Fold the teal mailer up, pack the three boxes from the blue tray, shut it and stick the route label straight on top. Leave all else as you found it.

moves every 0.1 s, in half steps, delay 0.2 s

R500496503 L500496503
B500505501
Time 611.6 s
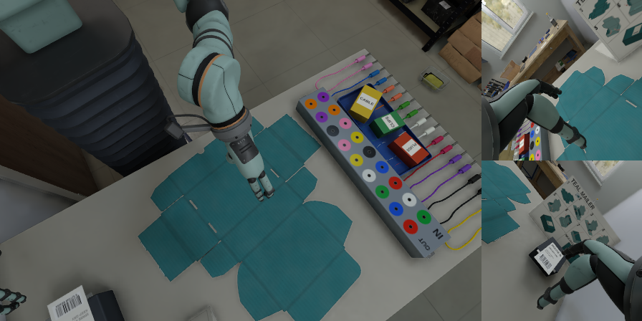C570 R398625241500600500563500423081t513490603i518589604m503590605e334618299 L504618286500600500437500577081t513510603i518411604m503411605e483605372

L499498502 B502517503
R504496505 B503532506
B504544508
B504550510
B504549509
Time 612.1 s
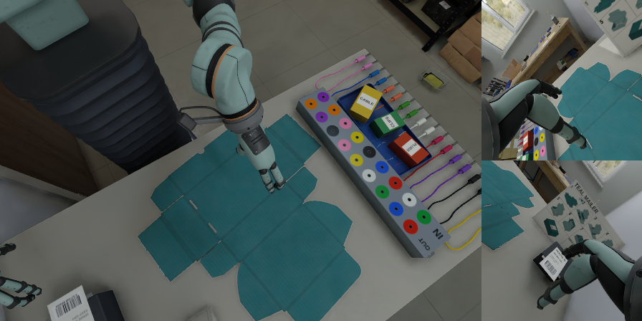C570 R410625247501600501565500424081t513490603i518589604m503590605e346618305 L514618294501600501435500576081t513510603i518411604m503411605e494605381

B503541508
B502528505
hold
hold
hold
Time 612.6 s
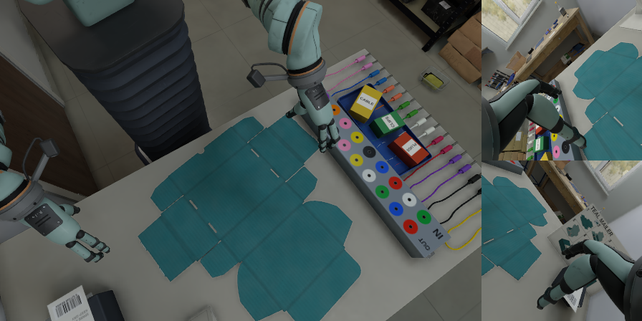C570 R431624261500600500566500425081t513490603i518589604m503590605e362618314 L535619310499600500434500575081t513510603i518411604m503411605e508604393

hold
hold
hold
hold
hold
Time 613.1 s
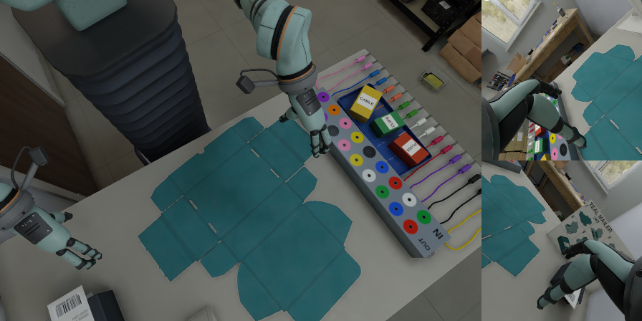C570 R429625259500600500566500425081t513490603i518589604m503590605e362618314 L532619308500600500434500575081t513510603i518411604m503411605e508605393

hold
hold
hold
R500506503e491504492 L500506503e489514494
R503520505e480512483 L503524505e478536489
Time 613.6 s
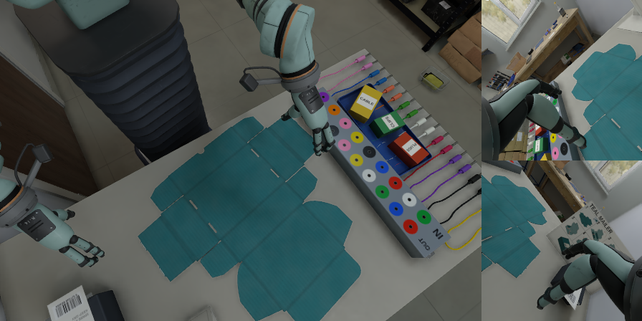C570 R428625259500600501566500425081t513490603i518589604m503590605e362618314 L532618308500600500434500575081t513510603i518411604m503411605e508604393

R502536504e475524480 L502540504e473552488
R499548502e474528481 L500548503e472558487
R497548500e477528484 L499546502e473556488
R499538502e483528483 L497536500e479550488
R500532503e487526481 L499532502e480548486
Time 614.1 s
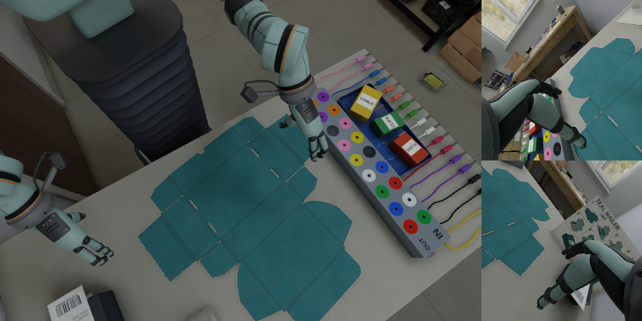C570 R429636259500600500566500425081t513490603i518589604m503590605e356624310 L532630308500600500434500575081t513510603i518411604m503411605e501618390

R500532503e485524480 L500534503e477548484
R500532503e481520476 L500534503e473548483
R500524503e480516471 L500524503e471546476
R499510502e481502469 L499510504e468532473
R499498502e487492481 Le477512484
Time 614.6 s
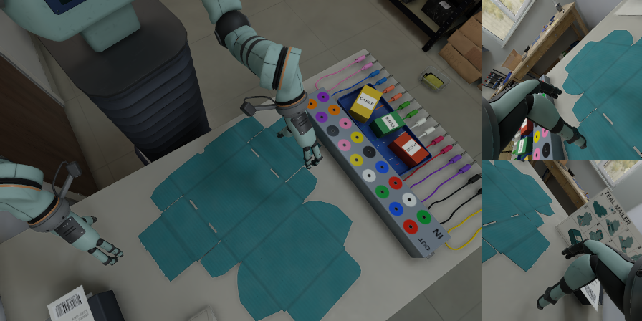C570 R429646259500600500566500425081t513490603i518589604m503590605e350630304 L532640308500600500434500575081t513510603i518411604m503411605e494631386

Re495490493 L500494503
hold
hold
hold
Lm500502500
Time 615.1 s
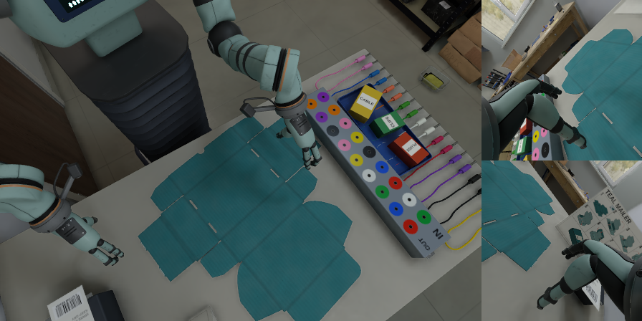C570 R429646259500600500566500425081t513490603i518589604m503590605e349629302 L532640308500600500434500575081t513510603i518411604m503411605e491633384

L499498502i498500500m500517498
Li496500500m500540486
Li496500500m501548466
Li497500500m502536461
Lm502516470
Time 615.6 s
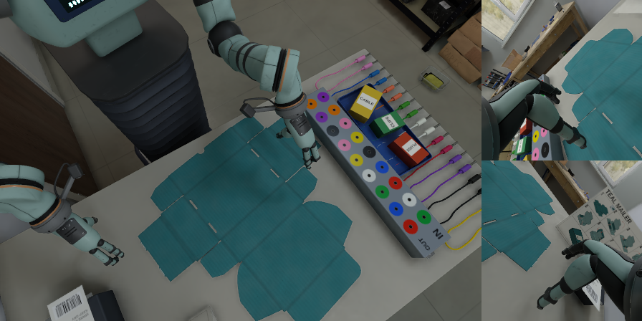C570 R429646259500600500566500425081t513490603i518589604m503590605e349629302 L532640308500600500434500575068t513510603i515411604m504447593e491633384

hold
Lm500501495
R502498504t500501500i500499500m500499500 Lt500499500i500501500
R524496515500488500500t500506501i500494501m500493500 L502500504498504499500t500494501i499506501
R557494531500474500500t500511501i500488501m500488500 L502502504496512499500t500491499i499511497e519504518
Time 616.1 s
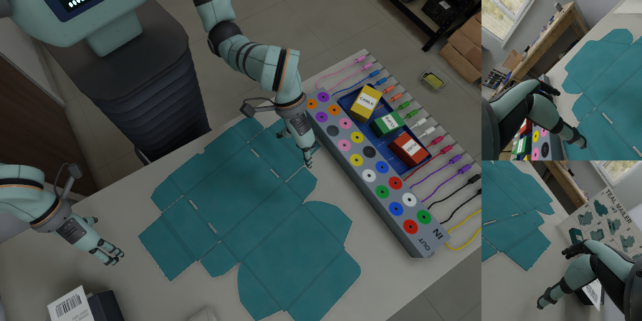C570 R429646259500600500566500425081t513490603i518589604m503589605e349629302 L532640308500600500434500575060t513510603i513412604m505464563e491633384

R576494540500466500500t500515501i500486501m500488500 L503502505496516499500t500487494i500515489e528504526
R581494541500464500500t500513500i500488500m500488500 L505502507496516499500t500486488i500513487
R581494541500464500500t500511500i500490500m500488500 L503502505494516501500t500489488i501509490e526502524
R578494541500464500500t500506500i500497500m500497500 L501502506494516501500t500495493i500503496e531500528
R578492541500464497500t500502500m500499500 L502502507496516499500t500497496i500502499
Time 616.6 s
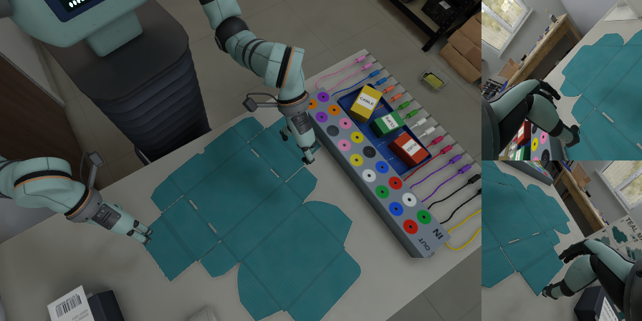C570 R448646269499600500586501449053t513507604i518572605m503573605e362629296 L533641309501600496444504583033t513492595i513431593m505464563e497634389

R576492540500464497500t500501500i500499500m500499500 L502502504496516499500t500498500i500502499m500500499e526496524
R576494540500464500500t501512499i500492499m500494499 L502504504494516501500t500502500i500499499m500499500
R579494539500464500500t500502500i500497500m500497500e572494492 L503504505494516501500t500499500i500502499m501500500
R579494539500464500500t500507500i500496500m500497500e573494496 L503502505496518499500t500494499i501507499m500500498
R576494540501464498500t499496500i500502500m500500501e573488496 L503502505496516499500t500498498i500500501m500501500
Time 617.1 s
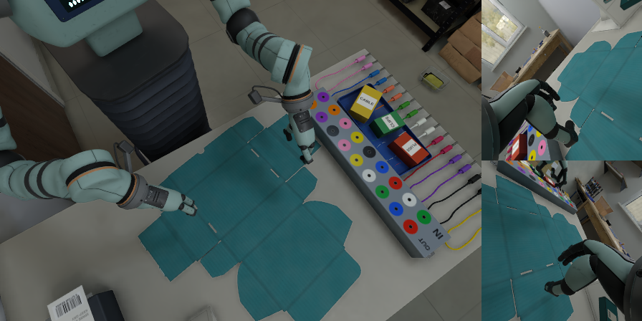C570 R470645279499600500598501481039t513515604i518566605m503568605e380628292 L534643309501600492458508590031t513491592i513432591m505463562e503634396

R576496540501464498500e572486500 L501502506494516501500t500500499i500498501m500500501
R576502540498466499500 L501502506493516499500m500500501
R558532530498474499500 L502502504494516498500i500498500
R534568518501484498500t500499500 L502502504496516499500
R514592509501492498500m500500499 L502502504496516499500
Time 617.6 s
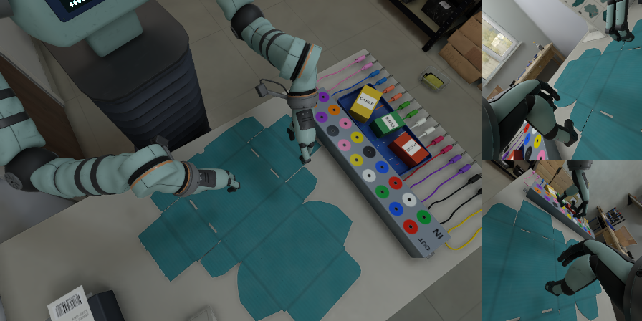C570 R491648289499600500599501513043t512512604i518567605m503568606e399625292 L535644310500599487473513595028t513489591i513432592m505464562e506634400

R500600503 L500502503496516499500
R494576501 L499502504496516499500
R496540502 L502502504496516499500
R497520500 L502502504496516499500
R497516500 L502502504494516501500
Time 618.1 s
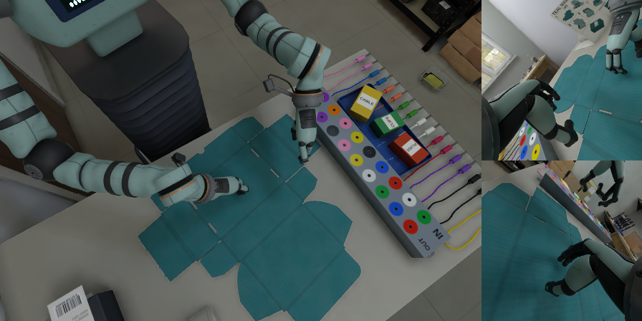C570 R493669290500600500599500517044t512511604i518567605m503568605e399630299 L535645311499599483488517598029t513489591i513432592m505464562e508633403

R487510510 L502502504494516501500
R469508521 L500502503496516499500
R460508529m500500501 L500502503496516499500
R457508530t503498501e462524518 L500502503496516499500
R457508530 L500502503496516499500
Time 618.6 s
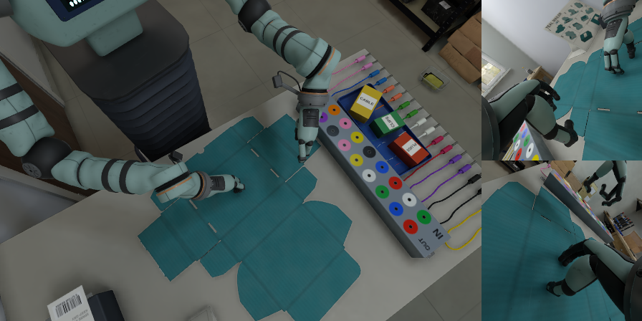C570 R489670294500600500599500517043t510513604i517569605m503568605e394633300 L536647311496598479503521598029t513489591i513432592m505464562e510632405

R457508530t504497501 L503502503496516499500
R458510532 L503502503494516498500
R458510532t504495500 L502502504494516498500
R468514523t505495500 L502502504496516499500
R482518509t505495500m500498500 L500502503496516499500
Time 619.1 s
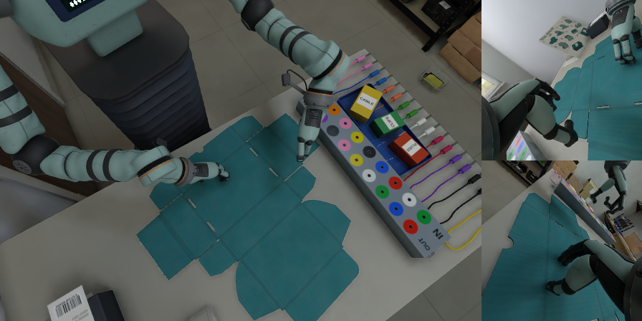C570 R479670302501600500599499517042t511513604i518568605m503569605e384637304 L537648312494597475519526595029t513489591i513432592m505464562e512631405

R490520502t505494501 L500500500497512500500
Rm501498501 L500498500
Rt506494501
Rt506493501m501498501
Ri500500501
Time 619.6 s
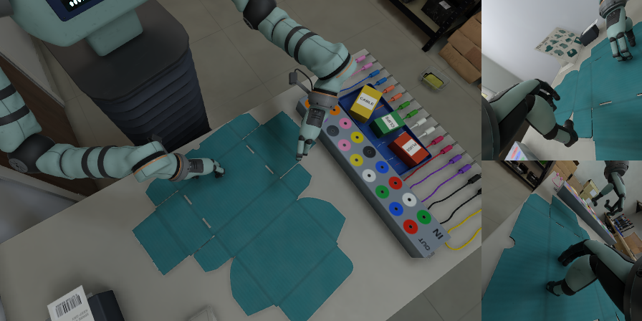C570 R478670303501600500599499517042t511513604i518568605m503568605e383637305 L537649312492596473527528592029t513489591i513432592m505464562e513630405

Rt506493501
Rt507492501m501498501
L497496500
hold
Rt507491500
hold
Rt508490500
R490520502i500501500
R490514502m500498500
R486512507t508490500
R474510515
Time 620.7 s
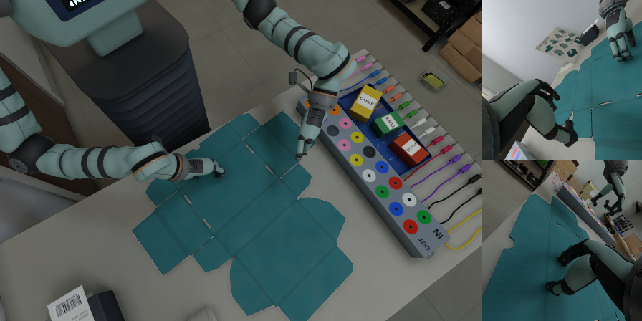C570 R477670303501600500599499517042t513512604i518567606m504567605e383637305 L537649312492596473527528592029t513489591i513432592m505464562e513630405

R462510523i500502500
R457510530t502493499
R459510531t497507500i501494500m500498500
R462510531t496520499i500488499m500495499e467510524
R460510529t497532495i500481497m500492498
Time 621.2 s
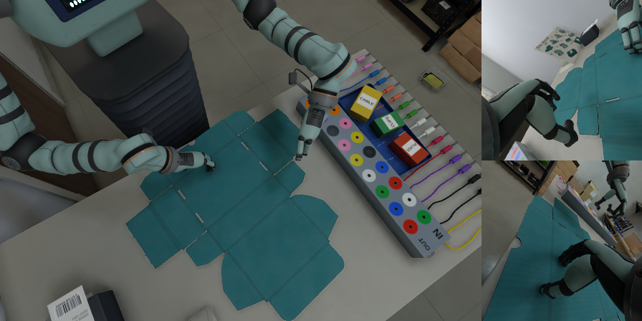C570 R470670309501600500599499517052t518503604i517570605m503566605e375639308 L537649312492596473527528592029t513489591i513432592m505464562e513630405

R459510531t502532493i500479496m500492498
R460510532t504518496i500490498m500497499
R460508529t500486503i501509502m500505502
R460506529t499476505i501519503m500510503 L497496500
R459506531i501521503m500511503
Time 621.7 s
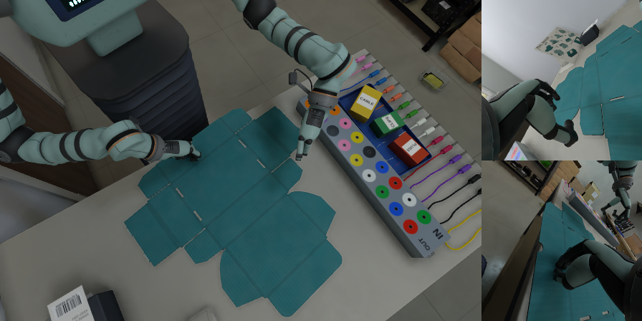C570 R460671316501600500599499517010t514533600i517552603m503559603e366641313 L537649312492596473527528592029t513489591i513432592m505464562e513630405

R464510528t499484502i501518501m501509502
R479516516t500488501i501513500m501506501
R489520507t500490501
Rt501490500i500499500m501501501
Rt502489500i500493500m501500501
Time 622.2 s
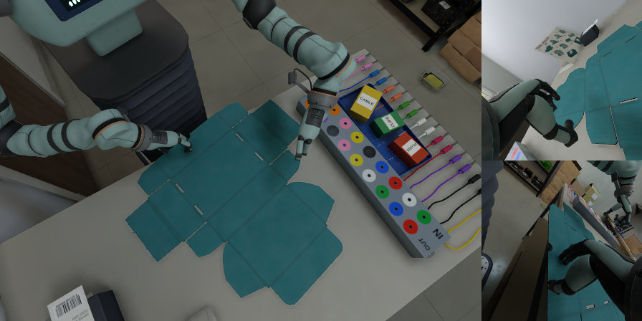C570 R454670321501600500599499516046t511515604i518576605m503571605e360641316 L537648312492596473527528592029t513489591i513432592m505464562e513630405

Rt503489500i500492500m501499501
Rt503490501i499491500
R492514501t503491501i499490500m501499502
R492502501t503492501i499490500
R493488499i500491500m501499502
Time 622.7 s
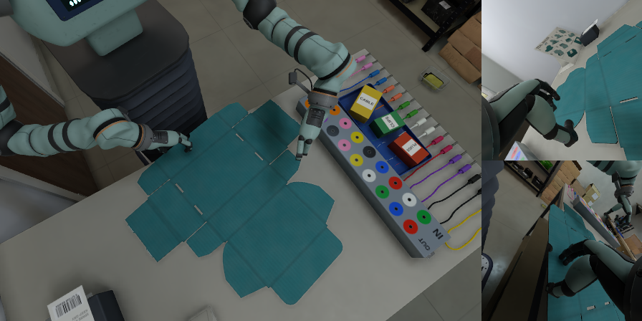C570 R454670322501600500599499517049t512509604i518572605m503570605e360641316 L537649312492596473527528592029t513489591i513432592m505464562e513630405

R494468501t500503500i500497500m501497501e508500494
R505458494t499507499i500502500
R535472477t499507500m499499499
R562488460500498500500t499505500i500503500
R569496454
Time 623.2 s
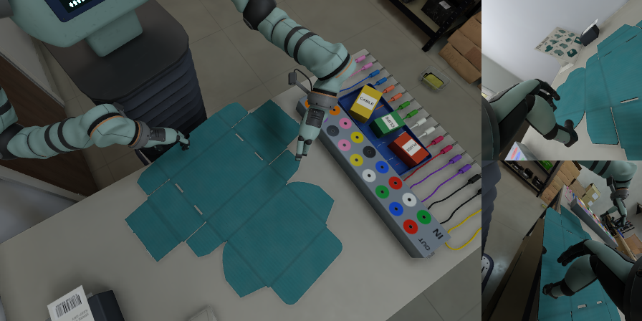C570 R457664319500600500599500517045t513509604i517566605m504568606e365641313 L537648312492596473527528592029t513489591i513432592m505464562e513630405

R569496451e569488474
R569496454498498499500e569486476
R564500457e565484478
R555516462e553490489
R541528472
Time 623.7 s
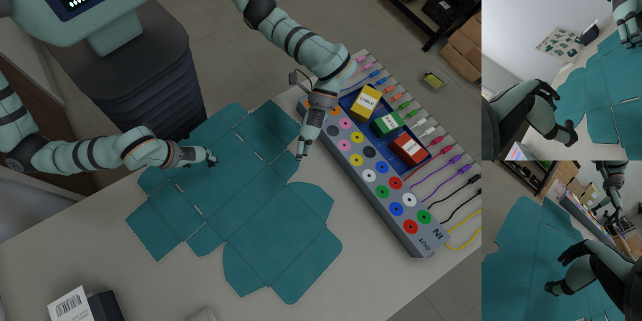C570 R477664306499600500598501519044t513511605i517567605m503568606e384637304 L537649312492596473527528592029t513489591i513432592m505464562e513630405

R520530485498500499500
R503526497
R496522502
R494524501
R494524501
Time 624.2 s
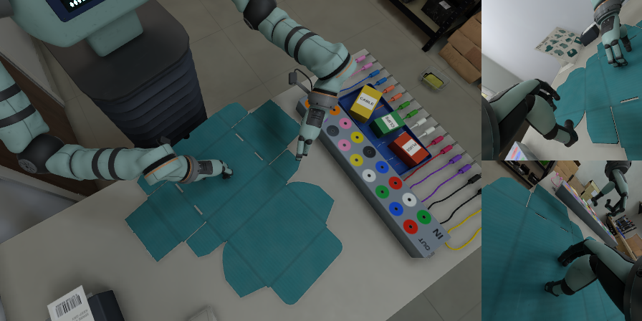C570 R483670302500600500598500519044t512511604i517567605m503567605e389637305 L537648312492596473527528592029t513489591i513432592m505464562e513630405

Rm501500500
hold
Ri501501501
R494524501t501501500 L503504503501498498500
Rm501501501 L512526510504496498500
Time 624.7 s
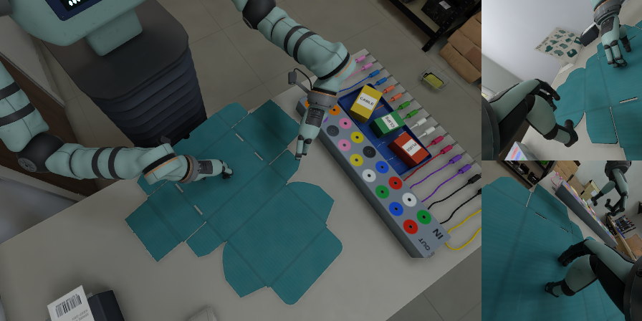C570 R483670302500600500598500518044t512510604i517567605m503567605e389636305 L537648312492596473527528592029t513489591i513432592m505464562e513630405

L517548514507496498500
Rm500501501 L511562509510498498500
Rt501501501i501502501 L502570501513500497500
L500572497511500496500
L498566496511500496500
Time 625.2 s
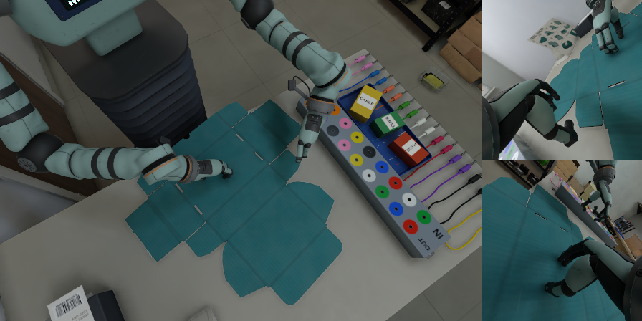C570 R483670302501600500598499518044t512510604i517567605m504567605e389637305 L539663315494598480525521595029t513489591i513432592m505464562e511631405

L495546493
L494524492
Rt501501500 L492508491
Ri502503500 L492502491
L492502491
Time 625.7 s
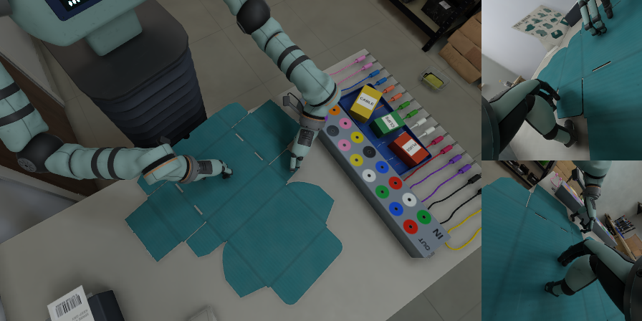C570 R483670302501600500598499519044t512511605i517567606m504567605e389636305 L538673313496599485526516595029t513489591i513432592m505464562e509632402

L492500491
Rm499501501 L495496493
Rt502502501 L495490493t501499500
L495484493t502498499
L494480492
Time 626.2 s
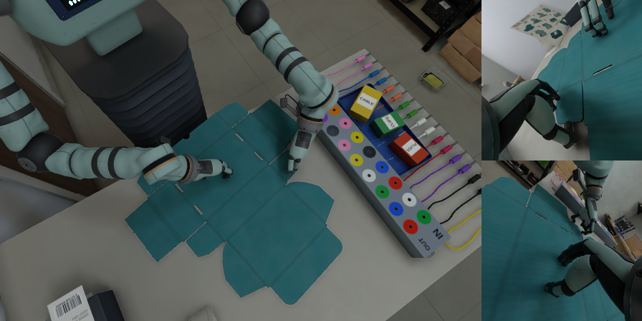C570 R483670302501600500598499519045t512510604i519569605m503567605e389637305 L537673312496599485526515595030t511491591i513432592m505464562e509632401

Ri500501500 L490472490
Ri499500500m500503501 L487464487t503497499
Rt503503500 L484462482t504496498e496500492
Rt503504500 L483466480
Rm500504501 L486482483
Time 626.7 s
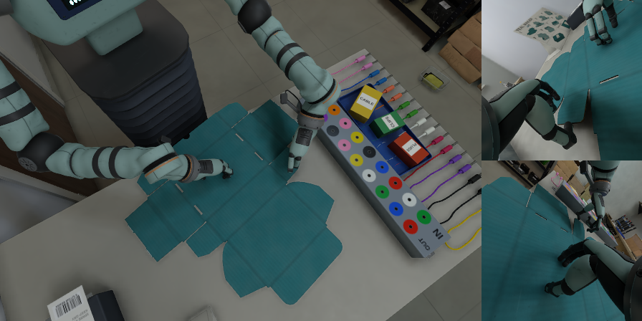C570 R483670302500600499598500519045t512510605i518569605m503566605e389636304 L535665311496599485526515595030t511491591i513432592m505464562e510631401

Ri500499500 L490496490
Lt504497499
Rt504504500m501504501
L501510498496498502500t505498499
Rt504505500i500498501m501505501 L522526518489498504500
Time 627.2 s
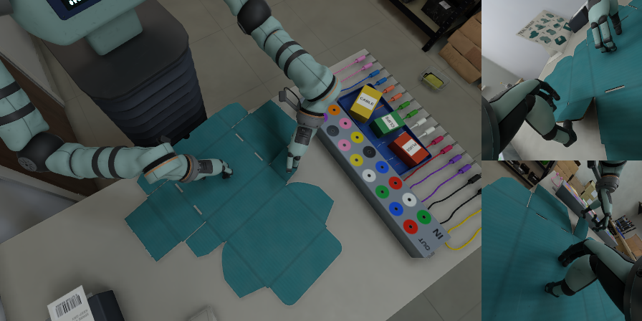C570 R483670302500600499598500519045t512510604i518569605m503567605e389637304 L534662310496599485526515595028t512488590i513432592m505464562e510631400

L533538530483498504500t504499499
L520536517483498504500t501501500
Ri499497500 L498528499486500504500t498503501
Ri499496500 L489518488t497503501
Rm500503501 L487506484
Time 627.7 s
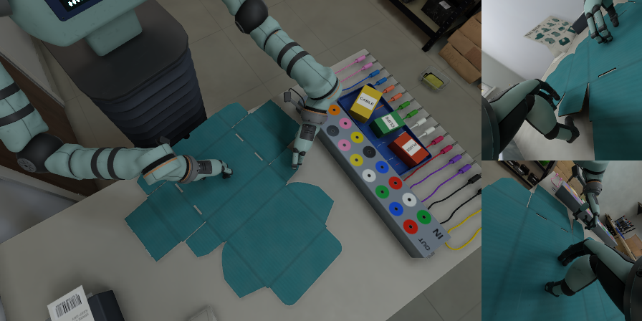C570 R483670302501600500598499519046t512511604i518570606m504569605e389637304 L538671313493596473525528593027t516487590i513432592m505464562e507634404

Ri499495500 L486498486
L489494488t499500500
Rt504505500 L494486492498500499500
Ri499494500 L494474492497500500500
Rt504505501m500502501 L489462488496500502500
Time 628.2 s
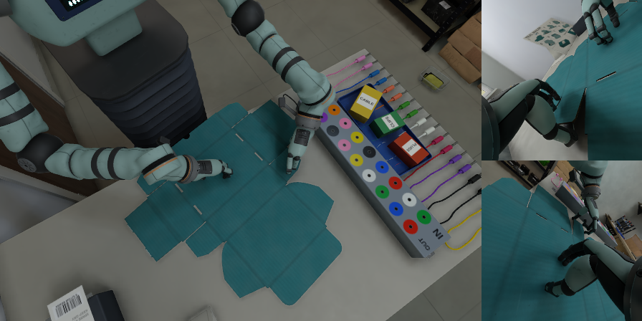C570 R483670302501600500598499519046t512510604i518569605m504568605e389637304 L535670310493596472525529592029t513489591i513432592m505464562e506635403

L481456482493500502500
Rt504506501i499494500 L475458474489500504500
Ri499494500 L470464470486500504500
L466476466483500504500
Rt505507500i499494500 L461488465483500504500
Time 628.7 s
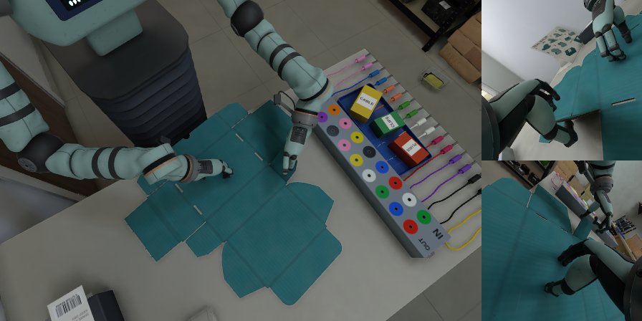C570 R483670302500600500598500519045t512510605i518568606m504568605e389636304 L529660305491593464524537590029t513489591i513432592m505464562e504635402

L462498464486500504500e489502494
Rt505507499i499493499 L466510466492500504500e501496496
L469518469e502496494
L472526471e502496491
L475530477e504496493
